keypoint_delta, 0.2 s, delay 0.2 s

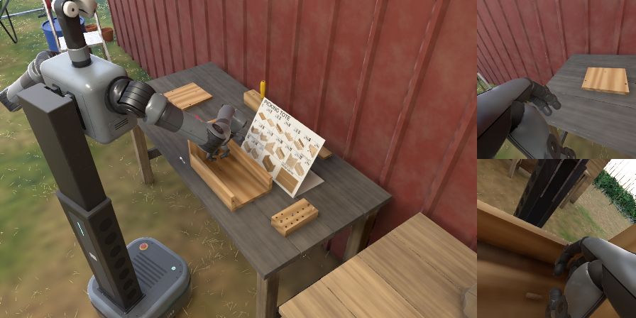R -114 1188 1371, 0 100 0, -98 0 -22, 7, tips 17 30 108, 25 63 109, 6 44 75, -13 40 67. L -748 1017 1791, 44 90 -4, -21 6 -98, 64, tips 17 -6 123, 27 -87 125, 6 -87 124, -16 -87 121. Base. Camera 2048, -1 66 76, 100 1 0

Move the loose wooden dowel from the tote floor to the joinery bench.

R503535501505500500496500500t499499500i500500500m500500499r500500500 L500500500499501496501500505t500500500i500501500m500500500r500500500
